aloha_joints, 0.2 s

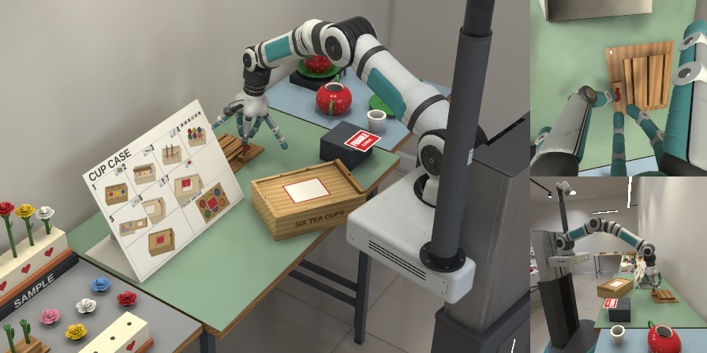R joints 9 65 59 10 50 36, 777 -75 89, 12 11 -99, 64 -77 -1, 24, tips 0 -20 147, 112 -37 129, 12 16 147, -12 16 146, -112 -37 129. Torso joints 753. Base. Camera -714 1315 1435, 58 -57 -59, -70 -71 -1
[0.150, 1.135, 1.032, 0.168, 0.880, 0.630, 0.15, 0.000, -0.020, 0.147, 0.112, -0.037, 0.129, 0.012, 0.016, 0.147, -0.012, 0.016, 0.146, -0.112, -0.037, 0.129, 0.753, 0.000, 0.000, 0.000]

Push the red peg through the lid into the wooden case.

[0.150, 1.150, 1.022, 0.169, 0.874, 0.629, 0.15, 0.000, -0.020, 0.147, 0.113, -0.037, 0.130, 0.011, 0.016, 0.147, -0.012, 0.016, 0.146, -0.112, -0.036, 0.130, 0.753, 0.000, 0.000, 0.000]
